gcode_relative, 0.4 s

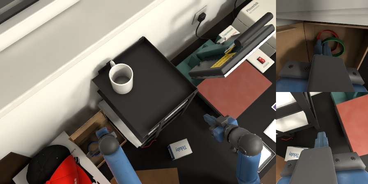R 553 -278 919, 70 -9 -71, -13 -99 0, 0. L 817 87 772, 43 -7 -90, -89 14 -44, 6. Camera 555 106 1891, 26 -23 -94, -66 -76 0

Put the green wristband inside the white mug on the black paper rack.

T1 G91 G1 X0.0 Y-0.1 Z0.0
T2 G91 G1 X-5.2 Y-2.9 Z32.2 A0.1 B0.2 C0.0 S6.5
